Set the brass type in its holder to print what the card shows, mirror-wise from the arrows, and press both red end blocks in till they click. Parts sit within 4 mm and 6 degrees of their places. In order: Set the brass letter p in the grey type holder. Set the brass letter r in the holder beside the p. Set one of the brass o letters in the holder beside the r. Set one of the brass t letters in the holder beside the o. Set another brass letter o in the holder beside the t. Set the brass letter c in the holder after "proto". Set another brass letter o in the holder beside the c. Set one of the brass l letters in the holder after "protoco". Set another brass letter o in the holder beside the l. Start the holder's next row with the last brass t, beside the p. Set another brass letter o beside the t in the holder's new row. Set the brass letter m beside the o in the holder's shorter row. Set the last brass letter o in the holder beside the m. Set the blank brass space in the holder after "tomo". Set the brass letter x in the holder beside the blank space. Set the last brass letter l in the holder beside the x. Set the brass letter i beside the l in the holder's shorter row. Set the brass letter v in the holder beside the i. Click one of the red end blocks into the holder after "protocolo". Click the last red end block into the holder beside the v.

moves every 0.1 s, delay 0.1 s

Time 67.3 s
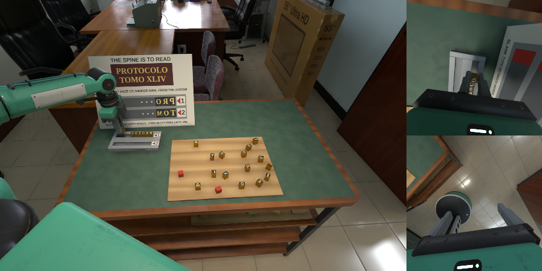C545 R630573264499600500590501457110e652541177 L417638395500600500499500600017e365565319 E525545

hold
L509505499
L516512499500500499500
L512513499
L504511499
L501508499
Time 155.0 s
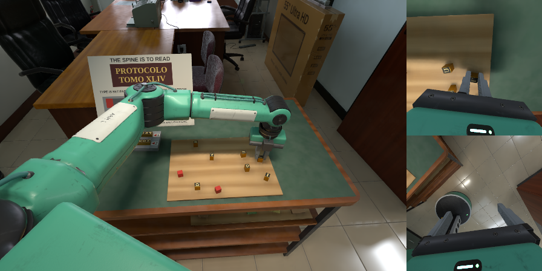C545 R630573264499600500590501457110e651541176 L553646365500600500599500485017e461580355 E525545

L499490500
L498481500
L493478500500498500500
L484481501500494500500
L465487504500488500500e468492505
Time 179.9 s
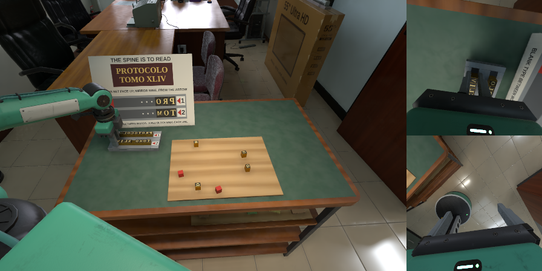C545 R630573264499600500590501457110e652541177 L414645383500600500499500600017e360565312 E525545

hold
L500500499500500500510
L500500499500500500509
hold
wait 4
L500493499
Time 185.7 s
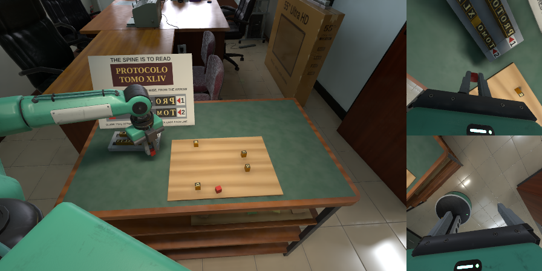C545 R630572264499600500590501457110e652541177 L447637369500600500565500576017e366568320 E525545

L446500532500474501500
L445501532500474501500
L447501531501474500500
L449500530501475500500
L454499527501478501500e499497500
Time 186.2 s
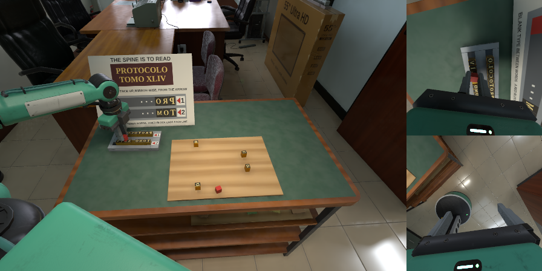C545 R630572264499600500590501457110e652541177 L417638387501600500520500598017e361565314 E525545

L468499519501484501500e500496501
L483499510501491501500
L493499503
hold
L500499499500500500500
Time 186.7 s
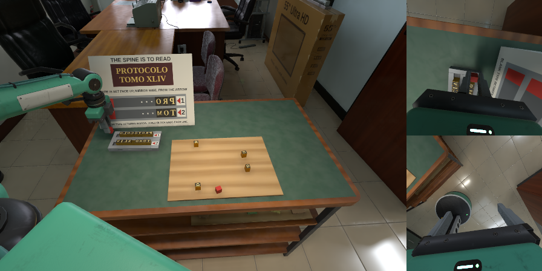C545 R630573264499600500590501457110e652541177 L405638395500600500499500600017e361564314 E525545

hold
L502499499
L510502499
L517505499
L514507500
L508509500
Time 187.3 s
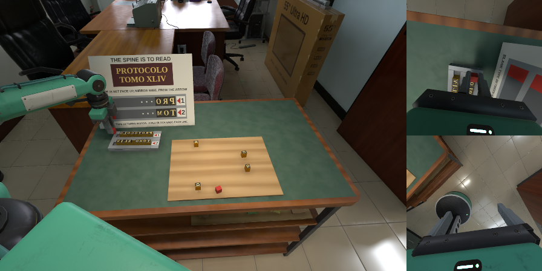C545 R631573264499600500590501457110e652541177 L409640395500600500499500600017e363565315 E525545

L503510499
L500509499
L499507499
L498508499
L498508499
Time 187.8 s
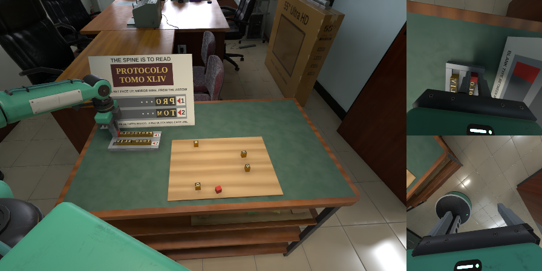C545 R630573264499600500590501457110e652541177 L410644395500600500499500600017e364567318 E525545

L500503500
hold
hold
L499500500500500500500
hold
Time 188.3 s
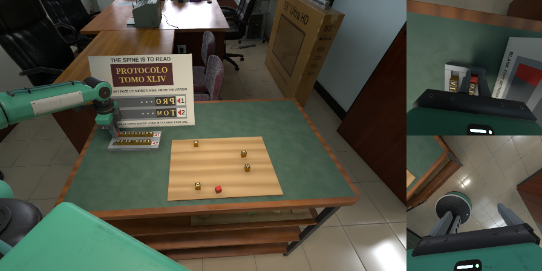C545 R630573264499600500590501457110e652541177 L410646395500600500499500600017e364567317 E525545

L500498500
L500497500
hold
hold
L500495500
hold
L500494500
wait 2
L500498499
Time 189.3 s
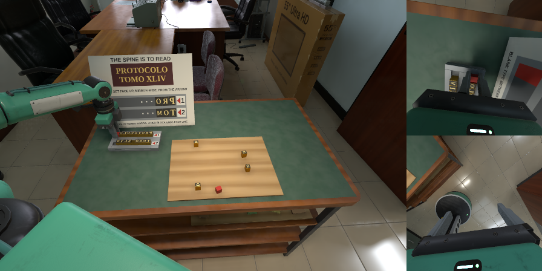C545 R630572264499600500590501457110e652541176 L411645394500600500499500600017e364567317 E525545

hold
hold
hold
L500499499
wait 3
L500499499500500500510
L500499499500500500509
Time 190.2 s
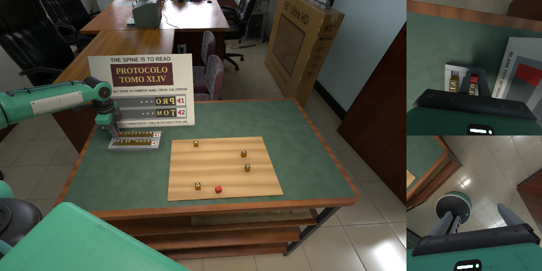C545 R630573264499600500590501457110e652541177 L410645395500600500499500600019e364567317 E525545

hold
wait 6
L501498499
hold
hold
L500498499
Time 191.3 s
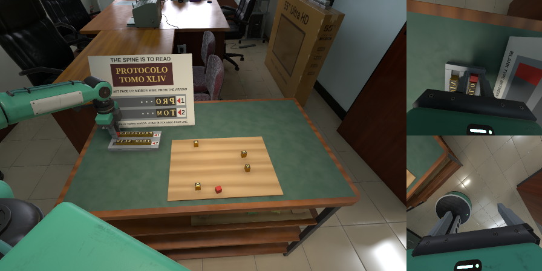C545 R630573264499600500590501457110e652541177 L411645395500600500499500600026e364567317 E525545

L500490499
L500482499
L504481496500502500500
L512484492500504500503
L528490483500509500500
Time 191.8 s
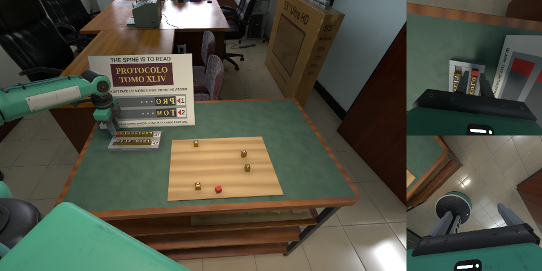C545 R630573264499600500590501457110e652541177 L413638393500600500502500600029e363565316 E525545

L543495474500514500500
L551499468500517500500
L555500465500519500500
L556500465500519500500
L555500466499518499500e517507520
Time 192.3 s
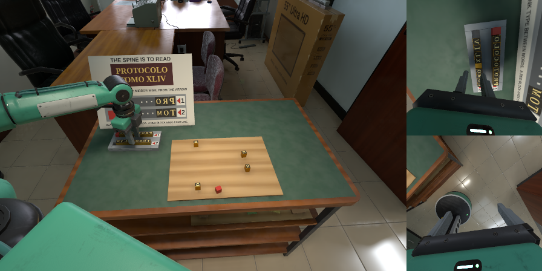C545 R630573264499600500590501457110e652541177 L441637376500600501534500594029e367568321 E525545

L555501466499519499500e521508523
L555501466500519500500e526511526
L556501466500518500500e529511528
L556500466499518499500
L555500465499519499500
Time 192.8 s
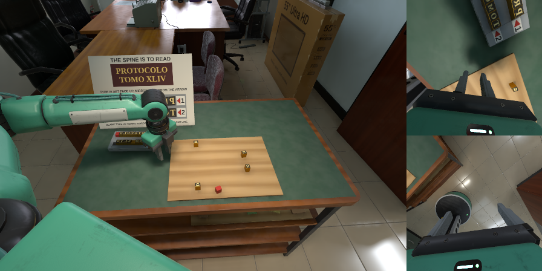C545 R630573264499600500590501457110e652541177 L472638358500600500565500576029e382574335 E525545

L555501465500519500500
L555501466500519500500
L554501467500518499500
L552501467500517499500e555512522
L547500470500516500500e554508519
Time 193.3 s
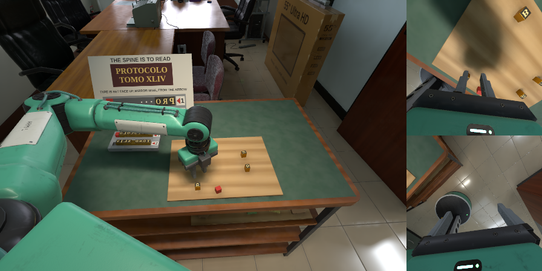C545 R630573264499600500590501457110e652541177 L502639339500600500587500549029e410582350 E525545

L532499480500511500500e539506511
L517499489499506499500e520502505
L505500495e507502501
Le502501500
L499500500
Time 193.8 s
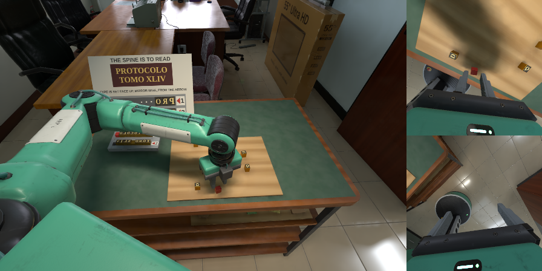C545 R630573264499600500590501457110e652541177 L512639333500600499592500538029e421583353 E525545

hold
hold
hold
L498499500
L498500500
L498500500
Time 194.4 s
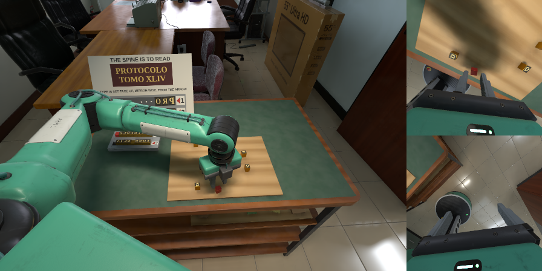C545 R630573264499600500590501457110e652541177 L512639333500600499592500539029e420583353 E525545

hold
hold
hold
L499507500501499500500
L499515501501498500500
L499517500
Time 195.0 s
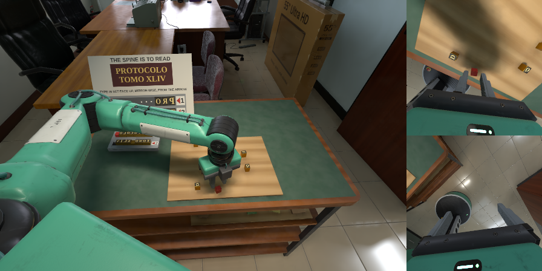C545 R630573264499600500590501457110e652541177 L511641333500600500592500539029e420585353 E525545

L499513500
L499507499
hold
hold
L499499500500500500480
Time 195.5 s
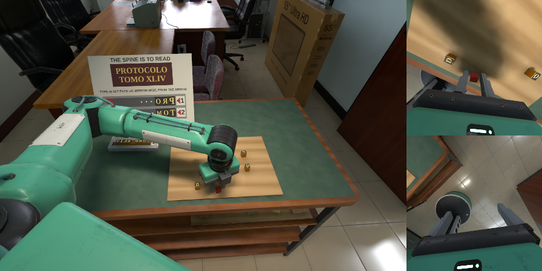C545 R630573264499600500590501457110e652541177 L511646333500600500592500540029e420587352 E525545

hold
hold
L499499499
hold
hold
L499490500
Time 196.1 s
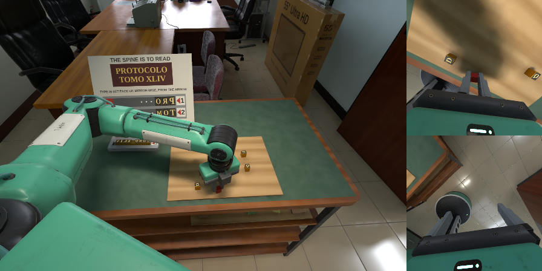C545 R630573264499600500590501457110e652541177 L511646333500600500592500540017e420587352 E525545

L498482500
L494479502500498500500
L486481506500496500500
L470488513500491500500
L454494520500486500500
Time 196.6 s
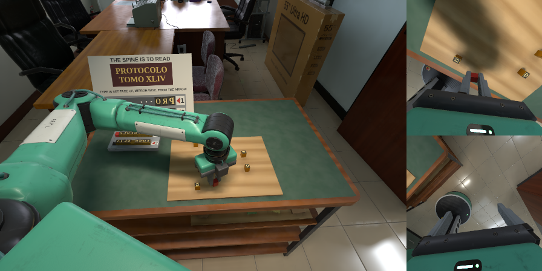C545 R630573264499600500590501457110e651541177 L507637336500600500590500544017e417583352 E525545

L444498525500483500500
L441500526500482500500
L442500526500482500500e447484470
L441500526500482501500e451483468
L442500526500482501500e456484467
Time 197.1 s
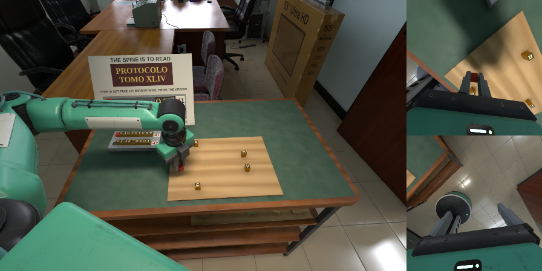C545 R630573264499600500590501457110e652541177 L473637351500600500567500574017e382574335 E525545

L442501526500481500500e463486467
L441500527500481500500e466484467
L441500527500482500500
L442500526501482501500
L442500526501482501500
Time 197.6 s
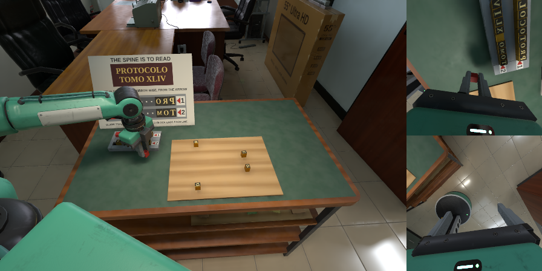C545 R630573264499600500590501457110e652541177 L444638365501600500540500592017e366567320 E525545

L442500526500482500500
L442500526500482500500
L445500525501483501500
L451500522501485501500
L466500515500489500500
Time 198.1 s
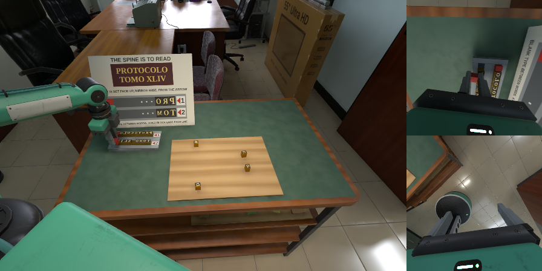C545 R631573264499600500590501457110e652541177 L410638381500600500505500600017e357562307 E525545

L482499507500494500500
L492499503
hold
hold
hold
hold
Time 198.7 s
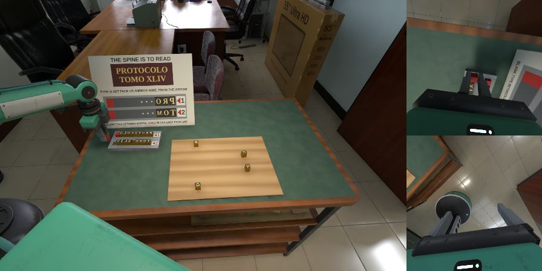C545 R631573264499600500590501457110e652541177 L405638383500600500499500600017e357561306 E525545

hold
L501498498
L502498498
hold
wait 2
L508502499
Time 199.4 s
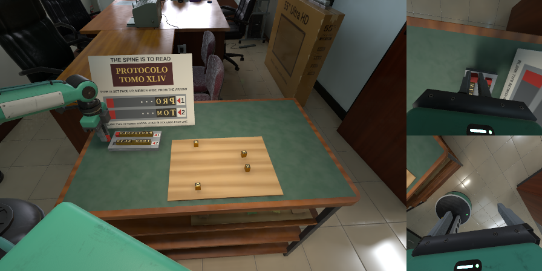C545 R631573264499600500590501457110e652541177 L406638383500600500499500600017e357561306 E525545

L516505499
L513507500
L507509500
L502510499
L500509499
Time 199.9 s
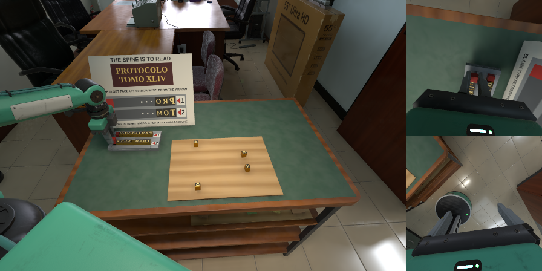C545 R630573264499600500590501457110e652541177 L411643383500600500499500600017e359563309 E525545

L499507499
L499506499
hold
L500502499
hold
hold
